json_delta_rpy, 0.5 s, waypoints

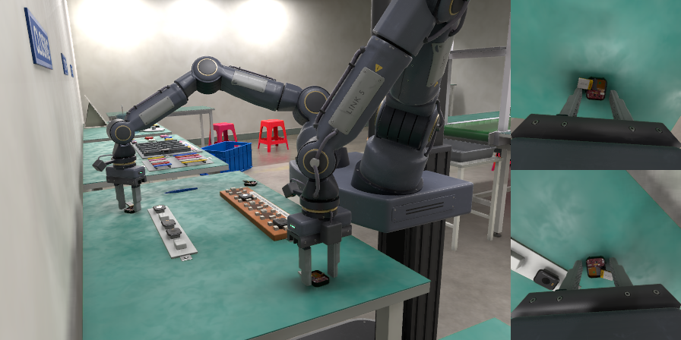R 627 -308 20, 0 0 -100, 67 -74 0, 48. L 340 293 20, 0 0 -100, -100 -6 0, 48. Base. Camera 693 865 388, -36 -90 -24, -92 38 -4

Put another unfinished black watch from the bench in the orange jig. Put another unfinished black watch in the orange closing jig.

{"right": {"position": {"x": 0.1, "y": 0.1, "z": 0.0}, "grip": 0.27}, "left": {"position": {"x": -0.1, "y": 0.0, "z": 0.1}, "rotation": {"roll": 0.0, "pitch": 0.0, "yaw": 0.8}, "grip": 0.27}, "base": {"forward": 0.0, "left": 0.1, "turn_left": 0.0}}
